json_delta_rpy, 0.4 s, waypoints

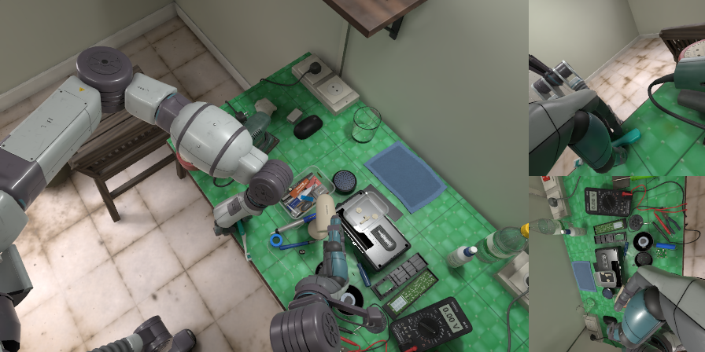R 649 -73 283, 70 71 -11, 7 -22 -97, 12, tips 22 35 153, 23 81 155, 9 55 93. L 516 154 20, 4 -1 -100, 97 -24 4, 26, tips 22 -33 153, 30 -78 153, 6 -81 154. Camera 446 -188 1019, 19 37 -91, 81 -58 -7

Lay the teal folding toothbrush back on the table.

{"right": {"position": {"x": 0.5, "y": 0.3, "z": 0.0}, "thumb": {"thumb_x": 0.1, "thumb_y": 0.1, "thumb_z": 0.0}, "index": {"index_x": 0.0, "index_y": -0.1, "index_z": 0.0}, "middle": {"middle_x": 0.0, "middle_y": 0.1, "middle_z": 0.2}}, "left": {"position": {"x": -1.2, "y": 0.6, "z": 1.4}, "rotation": {"roll": -0.1, "pitch": 0.0, "yaw": 0.0}, "grip": 0.26, "thumb": {"thumb_x": -0.1, "thumb_y": -1.7, "thumb_z": 0.0}, "index": {"index_x": 0.0, "index_y": -11.3, "index_z": 2.2}, "middle": {"middle_x": 0.0, "middle_y": -2.1, "middle_z": 0.8}}}
